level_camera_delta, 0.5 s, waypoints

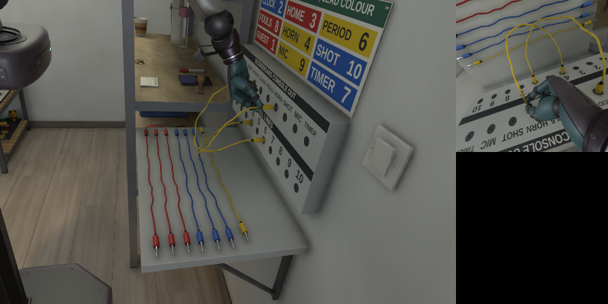R 127 334 835, 77 41 -49, -15 86 48, 0, tips 16 39 124, 24 52 126, 6 44 69, -10 40 61, -21 40 55. Base. Camera 607, 7 51 86, 99 -13 0

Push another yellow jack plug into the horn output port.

R525496506500500500500t501515494i496484493m500500495r500500497l500501497 B500500500
